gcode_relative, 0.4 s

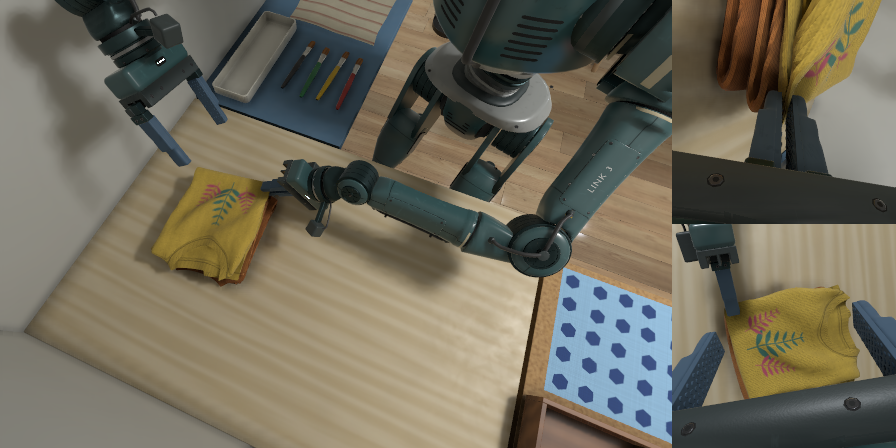R 533 -215 259, 2 56 -83, 85 42 31, 100. L 473 -175 61, 41 -76 -51, 24 -45 86, 6. Base. Camera 631 146 684, -29 -25 -93, -68 74 1

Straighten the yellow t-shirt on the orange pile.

T2 G91 G1 X0.0 Y0.0 Z0.1 A0.1 B0.5 C0.0 S18.1
